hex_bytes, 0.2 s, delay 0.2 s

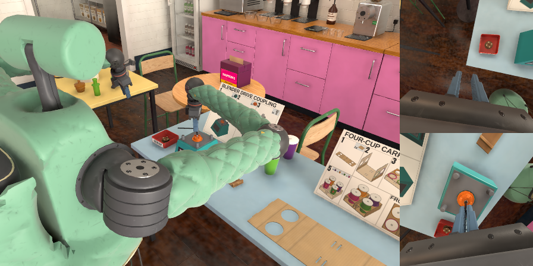R -29 759 1316, 0 100 0, -12 0 -99, 4. L -365 633 1443, 8 95 31, 63 20 -75, 24. Base. Camera 946, -1 51 86, 100 1 0

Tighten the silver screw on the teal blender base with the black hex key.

80681B8057FE8022DEFFF800800800800800800C93800800800
